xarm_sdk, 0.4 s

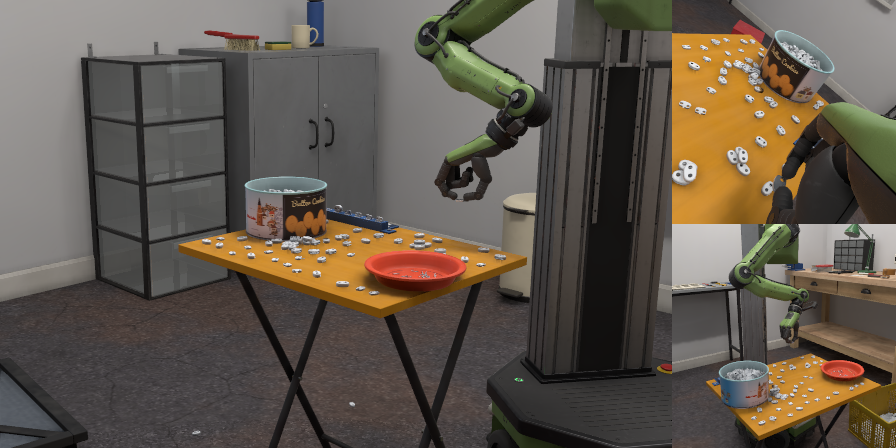R 90 -395 86, 3 -9 -100, -56 -82 6, 3, tips 18 33 106, 18 59 108, 7 44 66, -10 42 58. Base. Camera 1649 -910 444, -96 17 -24, 17 99 1
arm.set_servo_cartesian([90.2, -394.6, 86.3, 176.8, -4.4, -34.1])
arm.set_gripper_position(29)
arm.move_thumb(17.7, 33.1, 106.3)
arm.move_index(18.5, 58.9, 108.0)
arm.move_middle(6.7, 43.9, 65.5)
arm.move_ring(-9.9, 42.4, 58.3)
base.move(0.0, 0.0, 0.0)

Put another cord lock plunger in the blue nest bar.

arm.set_servo_cartesian([89.5, -394.6, 86.2, 176.9, -4.4, -34.1])
arm.set_gripper_position(0)
arm.move_thumb(17.7, 36.1, 104.3)
arm.move_index(19.2, 54.7, 105.9)
arm.move_middle(6.6, 44.0, 65.9)
arm.move_ring(-9.9, 42.0, 58.7)
base.move(0.0, 0.0, -5.6)
